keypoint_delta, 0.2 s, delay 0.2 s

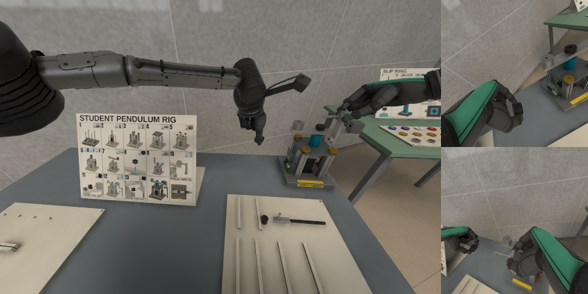R 325 161 368, -69 73 0, 0 0 100, 5, tips 16 33 124, 15 61 125, 7 45 63, -11 43 57, -22 42 52. L 117 247 401, 19 98 -2, -13 1 -99, 11, tips 15 -28 124, 16 -66 125, 6 -44 65, -10 -42 58, -22 -41 52. Base. Head 6 21. Camera 1209, -1 57 82, 100 2 0

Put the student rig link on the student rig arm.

R506501497501500507501499496t501512496i502488496m500499500r500500500l500500500 L507499498499501511496501488t501493498i501508498m500500500r500500500l500500500 B486443422
